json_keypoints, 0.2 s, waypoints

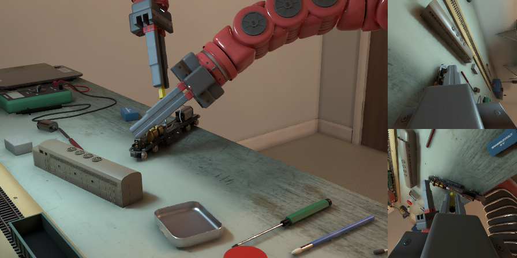R 559 -272 946, 20 47 -86, -80 -43 -42, 10. L 654 -185 899, 79 -22 -57, 43 -45 78, 0. Camera 991 447 1140, -54 -78 -32, -82 58 -3
{"right": {"points": [535.3, -327.9, 1048.8, 571.3, -265.3, 951.8, 547.5, -278.2, 939.2]}, "left": {"points": [558.8, -158.6, 967.5, 658.1, -189.9, 907.0, 649.4, -180.9, 891.3]}}

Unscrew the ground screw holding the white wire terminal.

{"right": {"points": [538.8, -326.7, 1047.3, 571.1, -266.2, 948.3, 554.7, -275.1, 939.7]}, "left": {"points": [559.2, -158.4, 966.5, 658.2, -189.7, 905.6, 649.5, -180.7, 890.0]}}
